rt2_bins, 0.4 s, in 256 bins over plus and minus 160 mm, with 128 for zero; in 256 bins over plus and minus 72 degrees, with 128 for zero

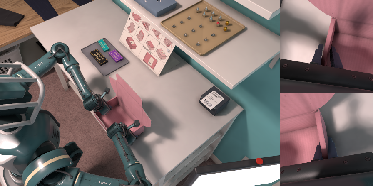R 448 -170 824, 49 0 -87, 1 -100 1, 9. L 442 63 837, 49 22 -84, 4 -97 -23, 21. Base. Camera 138 -610 1965, 36 45 -81, 79 -62 0

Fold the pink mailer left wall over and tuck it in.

0 128 128 128 128 128 128 243 128 128 115 128 128 128 216 128 128 128
